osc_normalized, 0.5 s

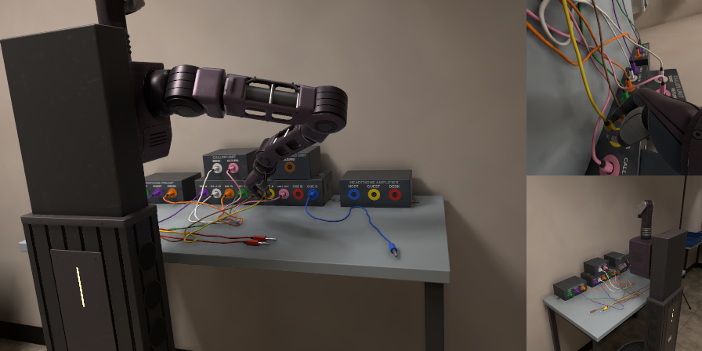R 416 -186 44, 57 -14 -81, 20 98 -3, 3, tips 6 28 104, 14 49 106, 6 38 53, -9 36 47, -19 35 43. Base. Camera -800 -664 363, 91 36 -19, 35 -93 -8

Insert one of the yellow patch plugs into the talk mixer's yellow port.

[0.041, 0.001, -0.003, 0.002, 0.000, -0.015, 1.00, -0.001, 0.045, -0.018, 0.005, -0.032, -0.014, 0.000, 0.000, 0.000, 0.000, 0.000, 0.000, 0.000, 0.000, 0.000, 0.000, 0.000, 0.000]
